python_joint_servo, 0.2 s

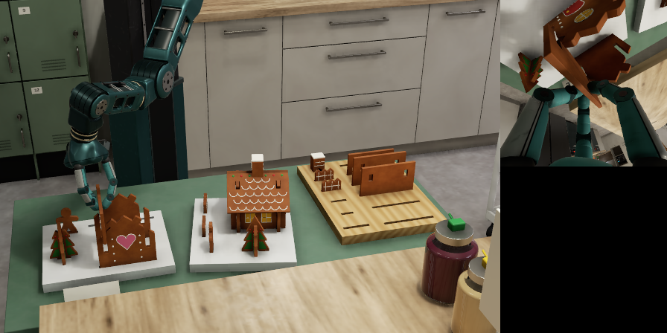R joints 82 40 68 -19 -108 -71, 174 -533 173, 36 -20 -91, 90 -20 40, 4, tips 0 -8 150, 13 8 153, -7 4 151. Torso joints 811. Base. Camera 1236 -1546 1030, -47 74 -47, 84 53 -1
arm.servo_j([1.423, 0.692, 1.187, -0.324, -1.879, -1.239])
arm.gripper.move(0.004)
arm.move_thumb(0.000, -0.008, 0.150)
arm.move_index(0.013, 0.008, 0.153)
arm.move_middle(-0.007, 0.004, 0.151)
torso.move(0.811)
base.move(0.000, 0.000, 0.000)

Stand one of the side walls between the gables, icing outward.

arm.servo_j([1.422, 0.683, 1.140, -0.319, -1.825, -1.219])
arm.gripper.move(0.000)
arm.move_thumb(0.000, -0.001, 0.146)
arm.move_index(-0.007, -0.003, 0.142)
arm.move_middle(0.008, -0.005, 0.142)
